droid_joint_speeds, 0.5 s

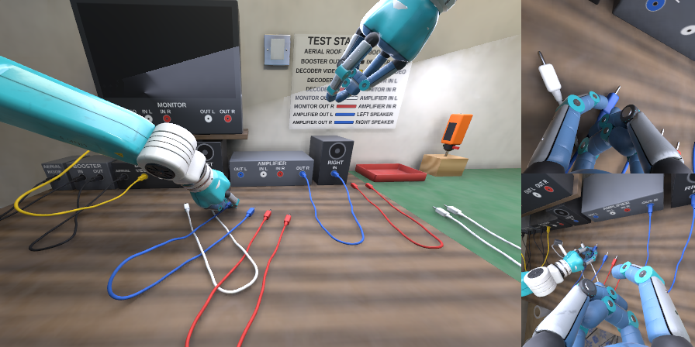R joints 94 69 -75 120 -96 52 36, 488 -128 1083, 48 45 -75, -55 -52 -66, 0, tips 0 17 97, 15 0 123, 0 -16 69, -15 0 123. L joints 81 40 -98 96 -142 43 77, 562 84 833, 58 -28 -76, 69 -33 65, 0, tips 0 -17 96, 10 0 121, 0 17 69, -10 0 122. Torso joints 427. Base. Head 0 20. Camera 170 0 1060, 94 0 -35, 0 -100 0

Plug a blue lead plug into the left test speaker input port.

[-0.01, 0.00, 0.00, 0.00, -0.01, -0.01, 0.00, 1.00, 0.000, 0.000, 0.000, 0.000, 0.000, 0.000, 0.000, 0.000, 0.000, 0.000, 0.000, 0.000, 0.19, 0.11, 0.07, 0.16, 0.21, 0.28, 0.15, 1.00, 0.000, 0.000, 0.000, 0.000, 0.000, 0.000, 0.000, 0.000, 0.000, 0.000, 0.000, 0.000, 0.004, 0.000, 0.000, 0.000, 0.00, 0.00]
